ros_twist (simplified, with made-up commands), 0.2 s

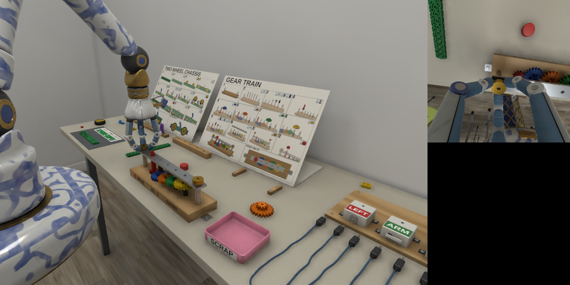R 427 164 97, 1 0 -100, -38 -93 0, 21, tips 0 -19 146, 16 10 146, -17 9 146. Base. Camera 65 -557 415, 62 69 -37, 74 -67 1

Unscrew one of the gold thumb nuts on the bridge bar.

twist: {linear: {x: 0.000, y: 0.000, z: 0.000}, angular: {x: -0.05, y: 0.00, z: 2.09}}
gripper: {position: 0.006}
thumb: {thumb_x: 0.000, thumb_y: 0.000, thumb_z: 0.000}
index: {index_x: 0.000, index_y: 0.000, index_z: 0.000}
middle: {middle_x: 0.000, middle_y: 0.000, middle_z: 0.000}
cmd_vel: {linear: {x: 0.000, y: 0.000}, angular: {z: 0.00}}
